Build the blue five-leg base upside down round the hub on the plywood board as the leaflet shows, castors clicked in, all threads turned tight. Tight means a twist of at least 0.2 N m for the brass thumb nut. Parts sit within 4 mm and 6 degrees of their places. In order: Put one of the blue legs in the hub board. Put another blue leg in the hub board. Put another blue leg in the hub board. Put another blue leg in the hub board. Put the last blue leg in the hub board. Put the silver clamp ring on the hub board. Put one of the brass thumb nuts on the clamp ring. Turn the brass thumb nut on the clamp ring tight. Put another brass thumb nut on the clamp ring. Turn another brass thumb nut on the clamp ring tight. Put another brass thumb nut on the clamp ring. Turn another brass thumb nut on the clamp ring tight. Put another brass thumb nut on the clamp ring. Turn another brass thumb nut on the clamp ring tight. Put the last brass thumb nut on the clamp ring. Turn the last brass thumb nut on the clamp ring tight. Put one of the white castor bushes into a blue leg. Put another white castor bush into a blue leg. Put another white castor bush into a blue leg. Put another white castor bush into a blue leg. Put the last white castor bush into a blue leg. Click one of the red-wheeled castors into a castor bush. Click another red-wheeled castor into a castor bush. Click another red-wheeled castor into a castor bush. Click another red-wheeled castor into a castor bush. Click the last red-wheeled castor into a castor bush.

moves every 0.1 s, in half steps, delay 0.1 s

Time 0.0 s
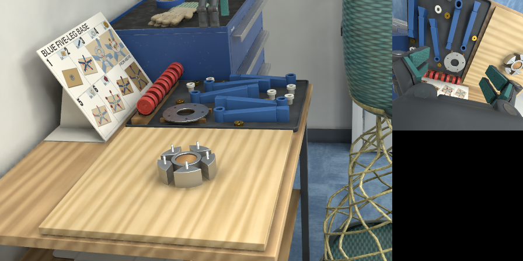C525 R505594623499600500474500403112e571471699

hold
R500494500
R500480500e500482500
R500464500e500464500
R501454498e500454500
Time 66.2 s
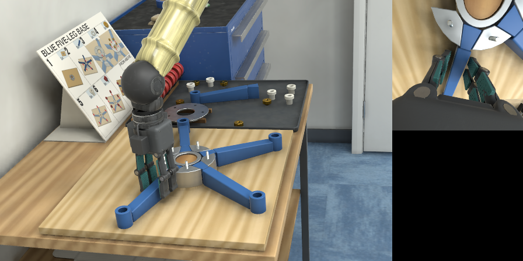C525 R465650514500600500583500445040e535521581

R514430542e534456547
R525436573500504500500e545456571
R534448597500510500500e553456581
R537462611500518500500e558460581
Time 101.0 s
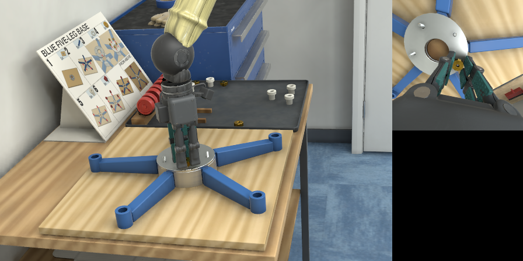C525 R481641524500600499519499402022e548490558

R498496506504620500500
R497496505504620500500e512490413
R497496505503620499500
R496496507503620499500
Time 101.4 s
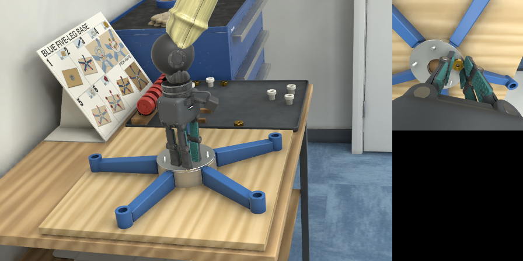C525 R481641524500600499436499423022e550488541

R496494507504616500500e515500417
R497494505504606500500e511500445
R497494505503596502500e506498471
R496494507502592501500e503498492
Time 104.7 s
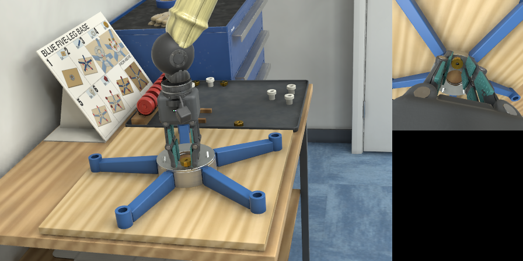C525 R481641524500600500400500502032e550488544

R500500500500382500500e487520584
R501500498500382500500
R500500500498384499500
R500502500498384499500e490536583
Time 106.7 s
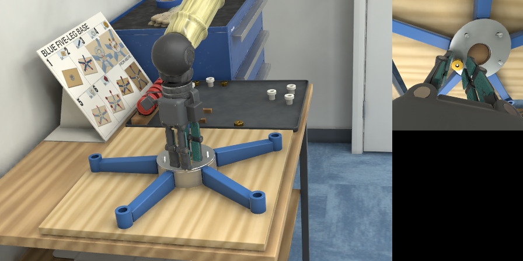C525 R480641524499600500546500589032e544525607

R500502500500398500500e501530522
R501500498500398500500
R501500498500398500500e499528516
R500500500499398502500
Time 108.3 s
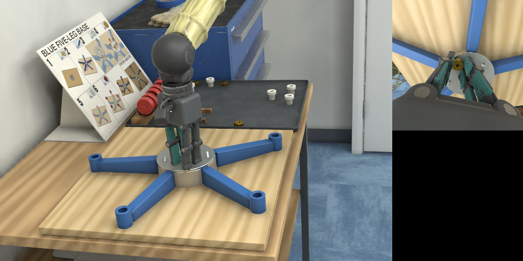C525 R480641524499600500430500572023e544534613

R500500500500578500500
R500500500500598500500e500480488
R500500500501602498500
R500500500501602498500e499476483
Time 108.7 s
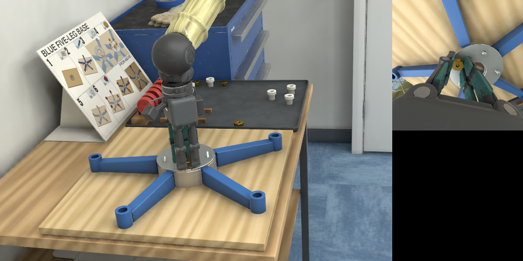C525 R480641524499600500481500598022e544532612

R500500500500602500500
R502500501502602501500e500472481
R502500501503606499500
R502500501503608499500e499470476
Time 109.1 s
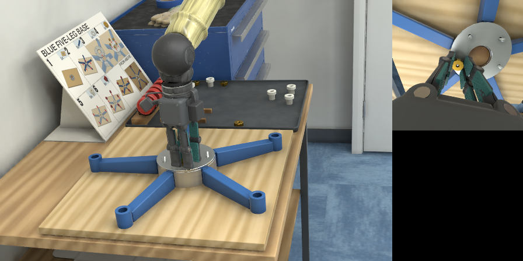C525 R480641524499600499555501584022e544526608

R502500501503606499500
R501500503501606498500
R501500503501608498500e500466467
R501500503503608499500
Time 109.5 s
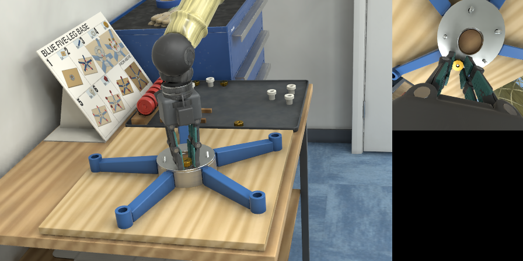C525 R480641524499600499598501519022e544519603

R501500503501608498500e500464462
R501500503502610497500e501464461
R501500503502612497500
R501498503503612499500e503458447
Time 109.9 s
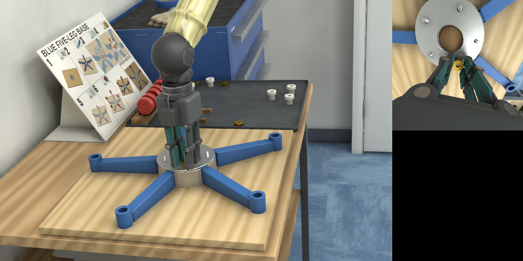C525 R480641524500600499581500441022e545511595

R501498503503614499500
R501498503503616499500e504456437
R501498503503618499500
R501498503503618499500
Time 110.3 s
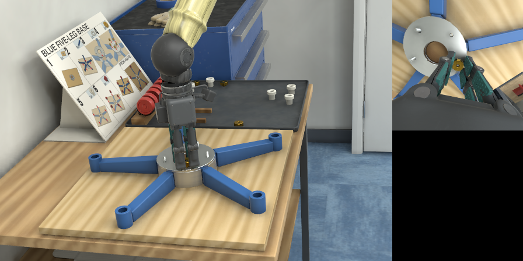C525 R480641524500600499508499400022e545502584

R501498503503618499500e508460420
R501498503503618499500
R500496504504618498500
R498496503504618498500e511472412
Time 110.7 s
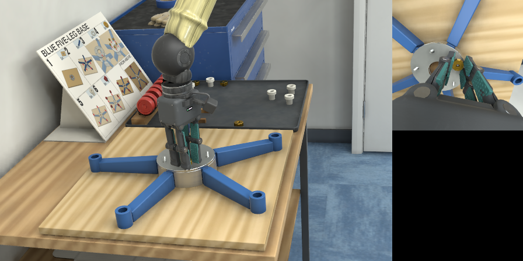C525 R481642524500600498428499431022e547494568

R498496503503618499500
R498496503503618499500e512478410
R498496503503618499500
R498496503504618500500e514488410
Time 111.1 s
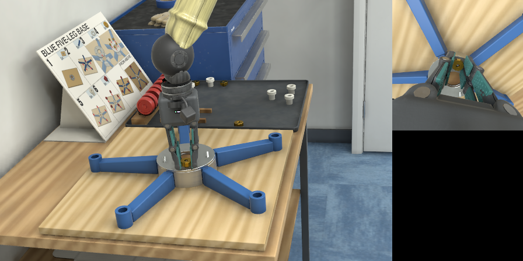C525 R481642524501600498401501512022e549489550

R497496505504618500500
R497496505503618502500
R497494505503604502500e513498419
R497494505503560502500
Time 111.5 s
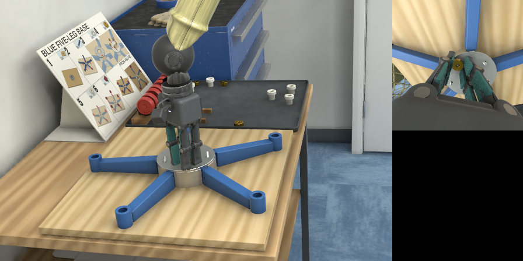C525 R481642523500600499445501584022e551488532

R497494505502520501500
hold
hold
R500500500500500500500
hold
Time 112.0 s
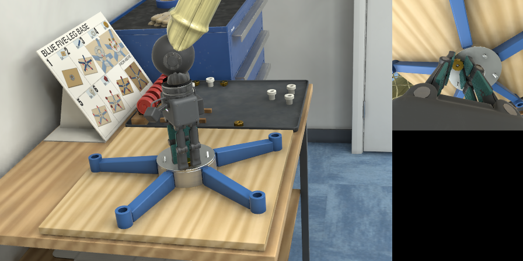C525 R481642523500600499461501592022e552488527

hold
hold
R500500500500500500500
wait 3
R500500500500500500510
R500500500500500500509
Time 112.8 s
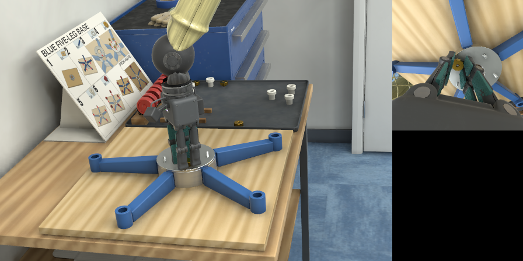C525 R481642523500600499462501592022e552488527

hold
hold
R501498498500496500500
R499498502502458501500
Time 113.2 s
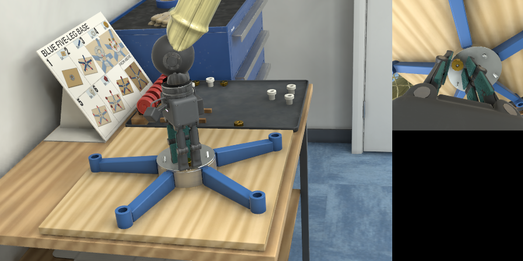C525 R481642523500600499462501592032e552488527

R497496505502412501500
R497498505500388500500e488498582
R499500502500382500500
R500500500500382500500e488508587
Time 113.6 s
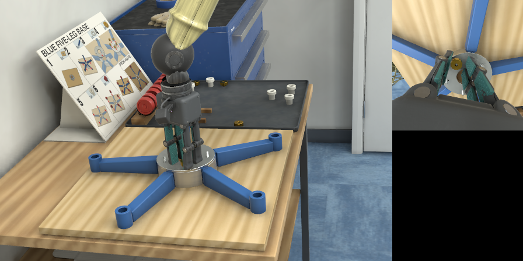C525 R481641524500600500419500559032e550487537

R501500498500382500500
R501500498498382499500
R503502499498382499500e488522587
R502500501500384500500
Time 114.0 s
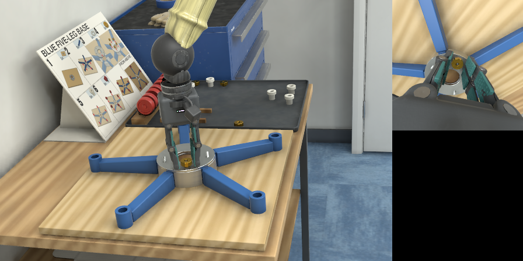C525 R480641524500600500403500474032e548490555

R500500500500384500500e490532583
R501500498500382500500
R500500500498382499500
R501502498498384499500e490544576
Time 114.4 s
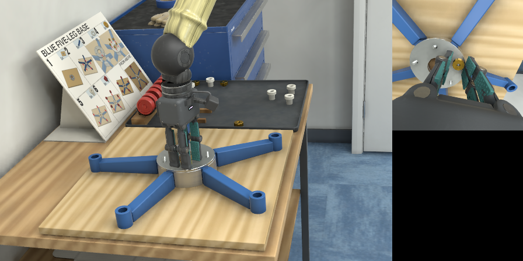C525 R480641524500600500459500409032e546496572

R501502498500384500500
R501500498500384500500e494544565
R501500498500386500500
R500500500500388500500e496544554
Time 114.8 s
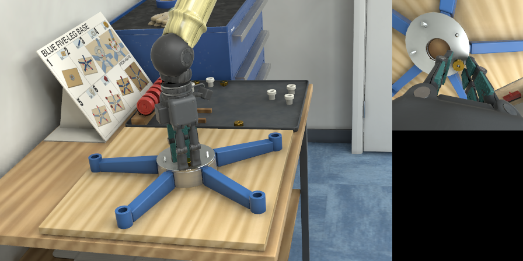C525 R481641524500600500544500410032e545505588

R501500498498388499500
R501502498498390499500e497544546
R500502500499392502500
R500502500499392502500e499536535
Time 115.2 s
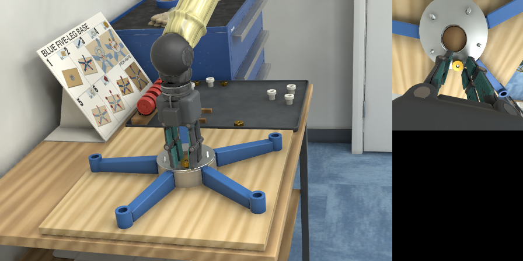C525 R480641524500600500596500473032e544515598

R501500498500392500500
R501500498500394500500e500536531
R501500498498394499500
R503500499498394499500e500534526
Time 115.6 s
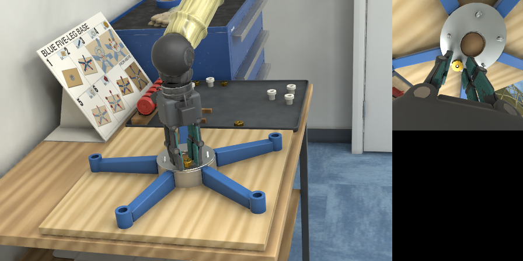C525 R480641524499600500586500551032e544522605

R501500498500394500500
R501500498500396500500e500528519
R498500499498398499500
R499502502497398501500e502528520
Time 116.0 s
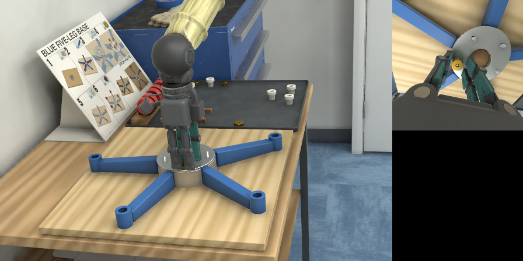C525 R481641524500600500524500597032e544528610

R501500498499398502500e501526517
R503500499500398500500
R501498498500406500500e500522512
R498500499500444500500
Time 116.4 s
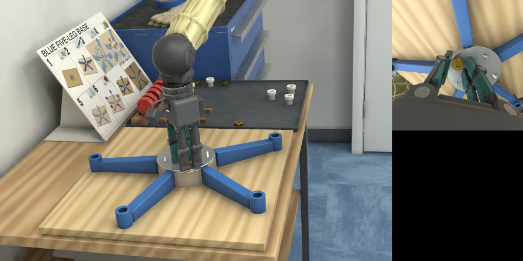C525 R481641524500600500450500587032e544534613

R500502500500482500500
hold
R501498498
hold
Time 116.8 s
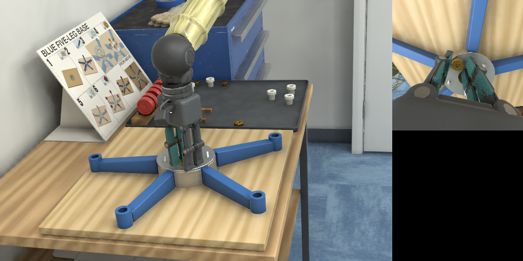C525 R480642524500600500430500572032e544536614

R500500500500500500469
hold
hold
hold
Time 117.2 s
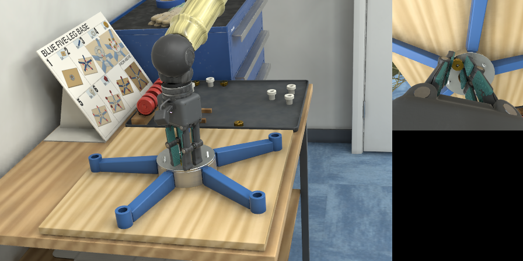C525 R480641524500600500430500572023e544536614

hold
R502500501500528500500
R502500501500570500500e502484494
R502500501500596500500
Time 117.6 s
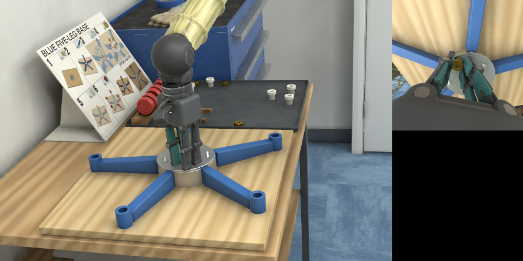C525 R480641524500600500436500577022e544535614

R502500501501604498500e500476486
R502500501501606498500e500478486
R502500501501606498500e499476483
R502500501503606499500e498472480
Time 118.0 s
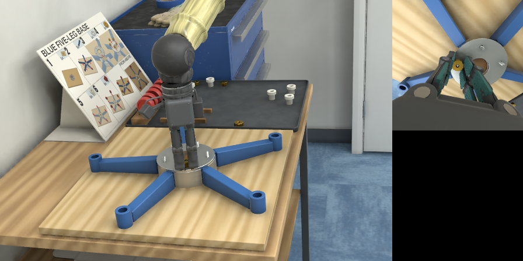C525 R480642524500600499505501600022e544530611

R502500501503606499500
R502500501503606499500e499470476
R502500501501606498500
R502500501501606498500e500468474
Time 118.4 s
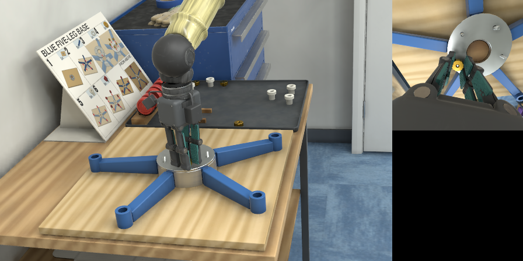C525 R480642524499600500574501567022e544524607

R502500501503606499500
R501498503503606499500e500466467
R501498503501604498500
R501498503501604498500e502464463
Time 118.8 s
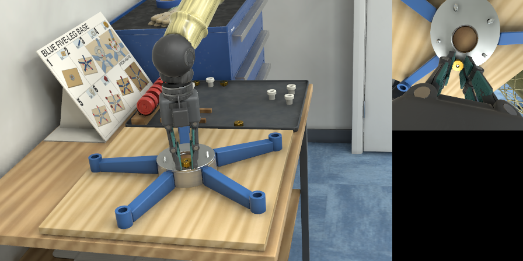C525 R480642524499600500600501495022e544517601

R501498503502606497500
R501498503504606498500e502462456
R501498503503606499500
R501498503503606499500
